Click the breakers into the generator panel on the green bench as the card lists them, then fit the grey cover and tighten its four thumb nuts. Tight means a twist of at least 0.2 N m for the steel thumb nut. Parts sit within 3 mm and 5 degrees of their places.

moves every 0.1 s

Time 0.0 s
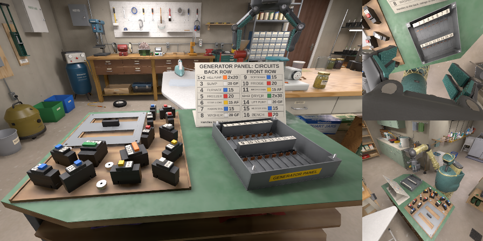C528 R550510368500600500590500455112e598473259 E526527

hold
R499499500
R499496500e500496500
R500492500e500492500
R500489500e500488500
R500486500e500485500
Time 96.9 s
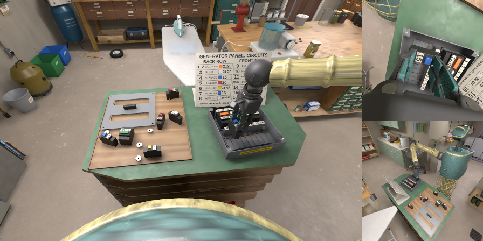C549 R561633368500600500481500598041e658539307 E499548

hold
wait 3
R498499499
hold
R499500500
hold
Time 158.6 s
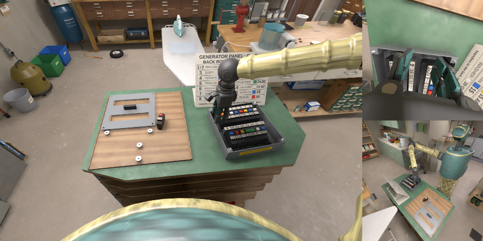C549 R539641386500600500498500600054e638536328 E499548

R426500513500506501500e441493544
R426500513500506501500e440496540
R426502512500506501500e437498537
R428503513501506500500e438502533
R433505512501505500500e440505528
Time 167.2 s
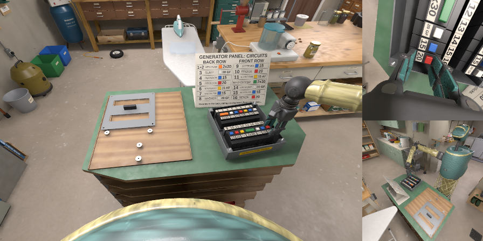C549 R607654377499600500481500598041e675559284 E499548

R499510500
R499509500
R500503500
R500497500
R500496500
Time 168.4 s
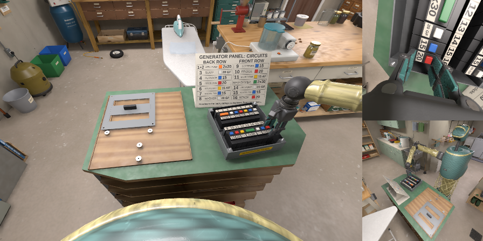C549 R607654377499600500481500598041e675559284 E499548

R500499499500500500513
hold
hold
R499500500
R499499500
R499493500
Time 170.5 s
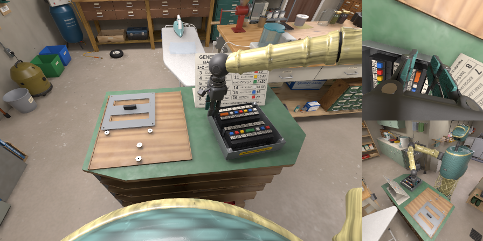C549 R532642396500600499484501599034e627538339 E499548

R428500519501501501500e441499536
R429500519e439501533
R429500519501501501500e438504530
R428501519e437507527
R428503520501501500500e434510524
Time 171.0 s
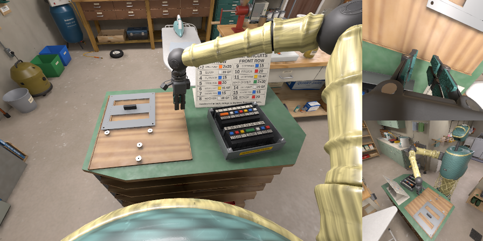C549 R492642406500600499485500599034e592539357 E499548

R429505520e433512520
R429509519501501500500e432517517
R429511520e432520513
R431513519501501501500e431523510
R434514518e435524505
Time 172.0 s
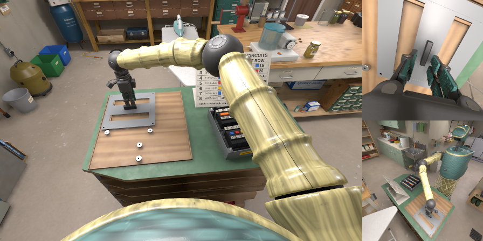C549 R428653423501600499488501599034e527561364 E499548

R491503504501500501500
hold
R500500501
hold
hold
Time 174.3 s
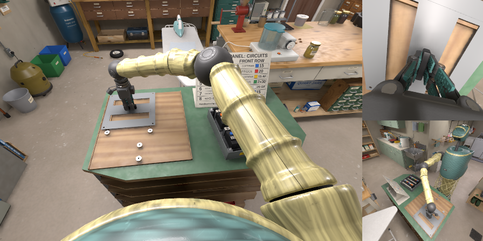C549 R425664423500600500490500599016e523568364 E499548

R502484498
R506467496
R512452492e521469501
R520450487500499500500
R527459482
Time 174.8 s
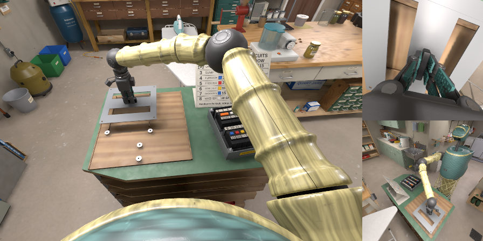C549 R429649421500600501490499600016e532554364 E499548

R536475478e543471500
R542488475499499500500e549478499
R549495472e553482498
R555496471499499499500e556482495
R557497472e557483492
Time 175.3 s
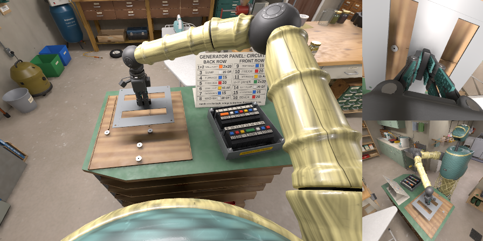C549 R454640406500600501488499599016e560541362 E499548

R557498473499499500500e556486490
R558498475499499500500e557487487
R560498478499499499500e556489485
R560498479499499499500e555493483
R560498481499499500500e555494480
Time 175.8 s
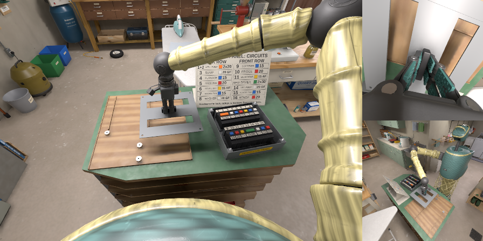C549 R486640394500600501486499599016e591535355 E499548

R561499483499499500500e555496477
R561498486e553498475
R561499487499499499500e554500472
R562499489e553502470
R562500492500499500500e553505467
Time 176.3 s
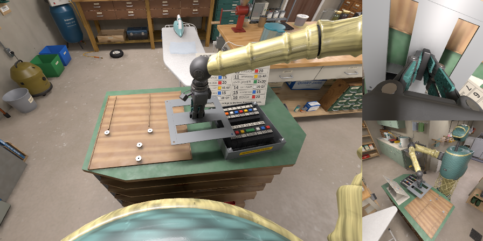C549 R517640387500600500484500599016e621534341 E499548

R562501494500499500500e549507466
R562502496500499499500e547509465
R562502498500499499500e543510464
R559503500e539512465
R556504501500499500500
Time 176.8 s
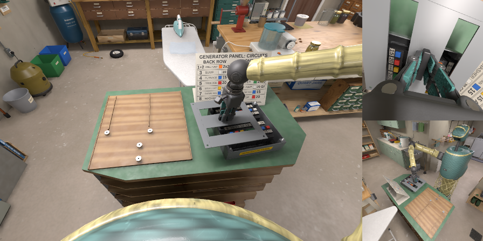C549 R554643385500600500482500598016e647540321 E499548

R549504503
R541504503
R531502503500500499500e515509483
R522500503e511508488
R513499502
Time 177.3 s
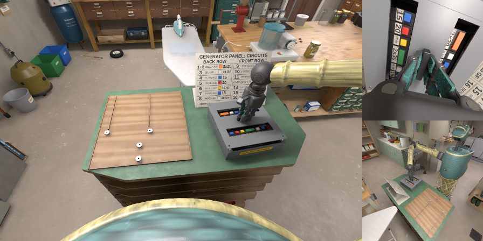C549 R575645386500600500481500598016e658545310 E499548

R507499501
hold
hold
hold
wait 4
R499499499
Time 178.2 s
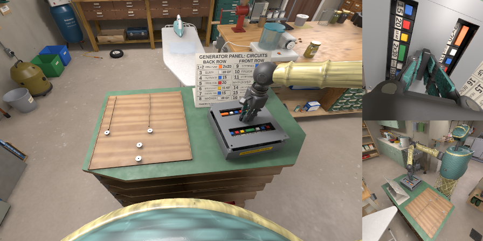C549 R577646387500600500481500598016e659545309 E499548

R499501498500499500500
R498503498
R498503499
R499503499
R499503499
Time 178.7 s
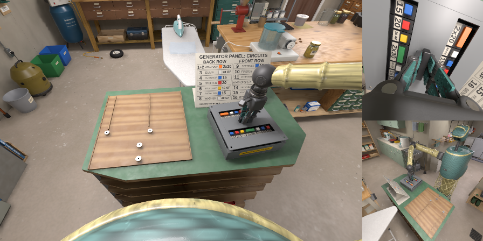C549 R577648386500600500480500598016e659546309 E499548

R499503499
R500503500
R500504500
R499504499
R499503499
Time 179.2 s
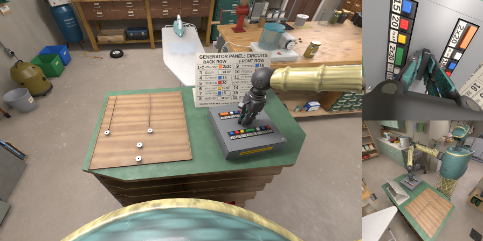C549 R577651386500600500480500598016e658547310 E499548

R499503500
R500502500
R500501499
R499498500
hold
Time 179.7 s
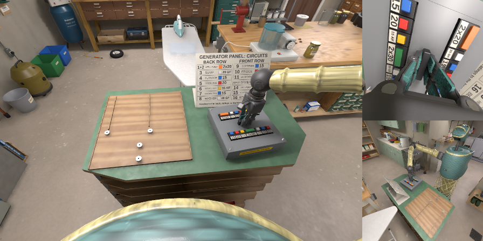C549 R577652386500600500480500598016e658547311 E499548

hold
hold
hold
hold
R500500499500500500524
hold
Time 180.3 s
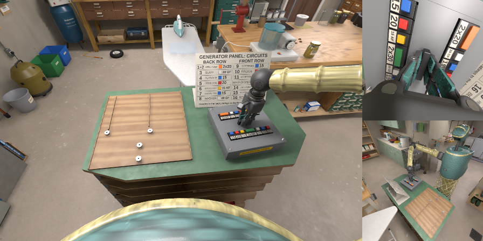C549 R577652386500600500480500598022e658547311 E499548

hold
hold
R499498500
R499493500
R497486500500499500500
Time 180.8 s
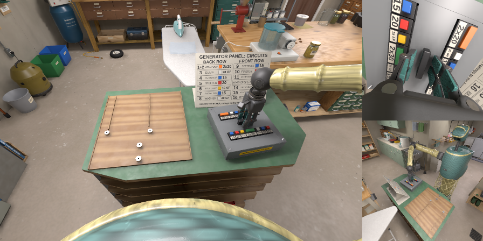C549 R577650386500600500480500598040e658546310 E499548

R492477499500497500500
R485472499500494500500
R476479499500491500500e491490508
R466490498500487500500e484493518
R456497499500482500500e476493527
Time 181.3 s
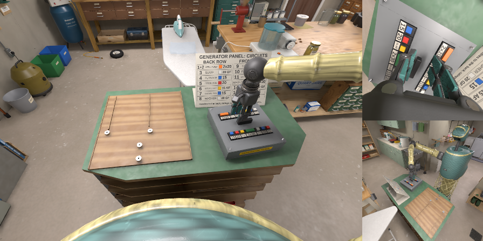C549 R564640386500600500463499593040e654541314 E499548

R447500499500478500500e469492533
R438500499500474500500e462492538
R431499498500472500500e456493541
R429500498500471500500e452495541
R428500498500471500500e449497539
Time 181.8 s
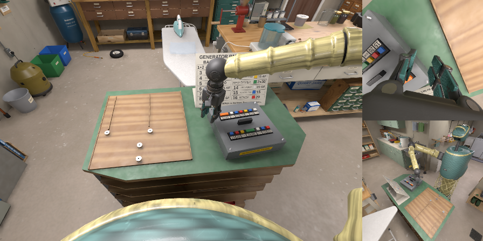C549 R528641385501600500422501562040e631537335 E499548

R428500498500471501500e446499537
R428500498500470501500e445502534
R428502498500470501500e443505532
R428507498500470501500e441509530
R431513499501472501500e441514527
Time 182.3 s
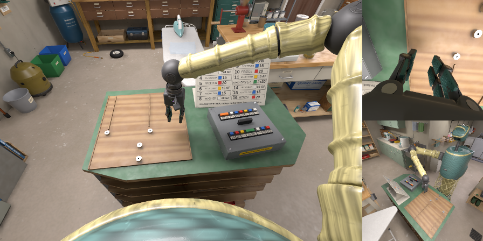C549 R488643383501600500400501510040e599538354 E499548

R436520499501474501500e443520524
R444524499500477501500e448522520
R453526499500480501500e456520515
R464524499501485501500e465520511
R474519500501490501500
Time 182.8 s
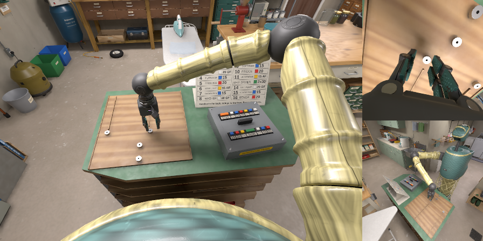C549 R462656382501600500404500473040e572549364 E499548

R485512501501494501500
R493507501501497501500
R498503500
R500501500500499500500
hold
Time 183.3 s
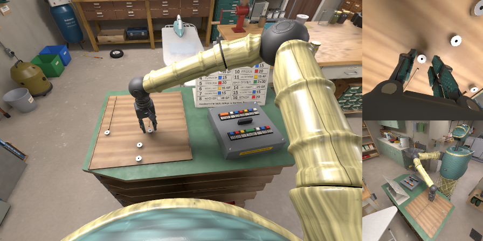C549 R458659382500600500405500468040e567551365 E499548

hold
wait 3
R501500500
hold
hold
hold
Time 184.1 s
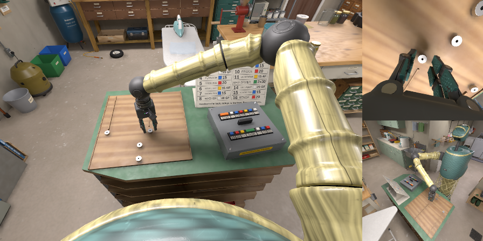C549 R459659383500600500405500468040e567551365 E499548

R500508500
R501516500e500510502
R501518500e498514503
R500515500
R500508500
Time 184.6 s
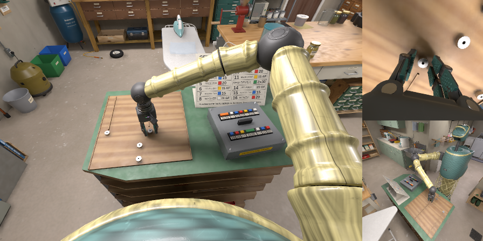C549 R459665383500600500405500468040e567556366 E499548

hold
hold
R500500500500500500472
hold
hold
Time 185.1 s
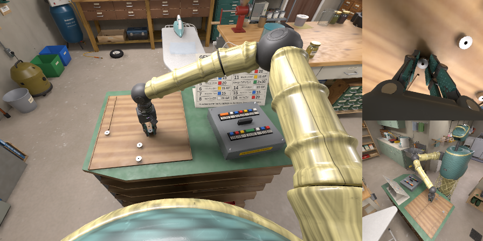C549 R459667383500600500405500468023e567556366 E499548

hold
hold
hold
R500494499
R502485500
R507470502e513483495
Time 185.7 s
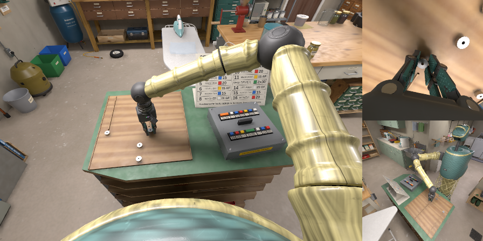C549 R459664383500600500405500468023e567554365 E499548

R512457504500499500500e520479493
R521452507500497500500e527475490
R531455511500496500500e533476488
R541467514499496500500e541484487
R550481517499494499500e545493487
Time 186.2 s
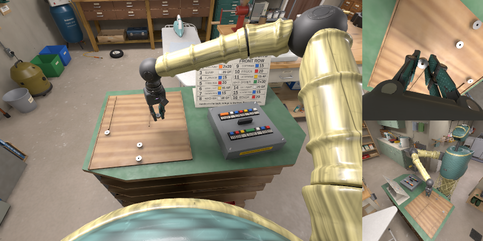C549 R471642387499600501407500463022e584542360 E499548

R558493521499493499500e548501486
R563499523500493500500e551504483
R566500523500493500500e553506480
R566500522500492499500e547507480
R563502521500493499500e542507480
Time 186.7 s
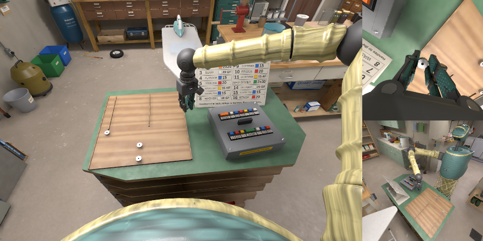C549 R508639400499600500414499450022e612545350 E499548

R559505521500493499500e539508480
R551509518500494500500e530509484
R543512515500495500500e524510487
R533512512501496499500e517510491
R524511508501497499500
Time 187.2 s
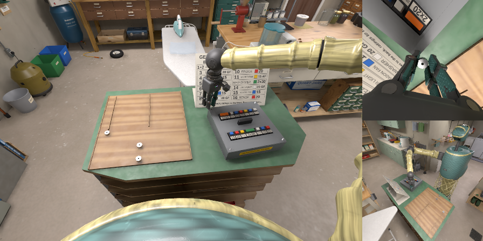C549 R535644409499600500419499441022e628550342 E499548

R514508505
R507504503
hold
hold
hold
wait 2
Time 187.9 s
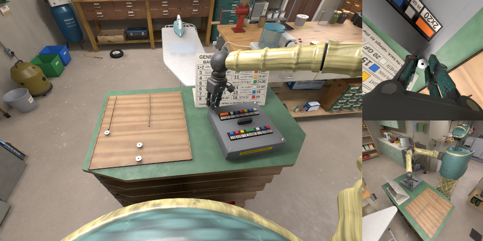C549 R540647411500600500420500440022e630551341 E499548

hold
R498499499
hold
hold
R500500500
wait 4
R499501499
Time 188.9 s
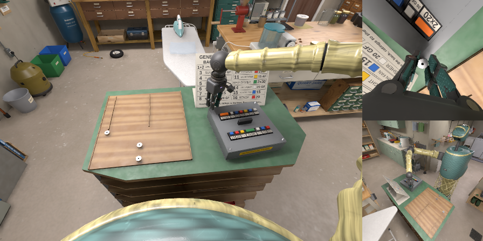C549 R539647411500600500420500440022e630551341 E499548

R499503499
R500505499
R500505500
R499504500
R499504499
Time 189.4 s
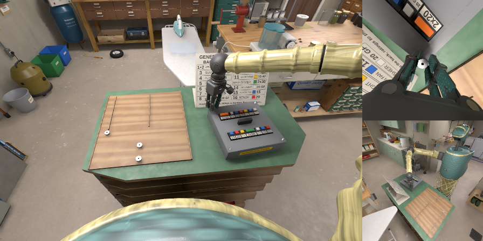C549 R539649411500600500420500440022e630552341 E499548

R500504499
R500504500
hold
hold
hold
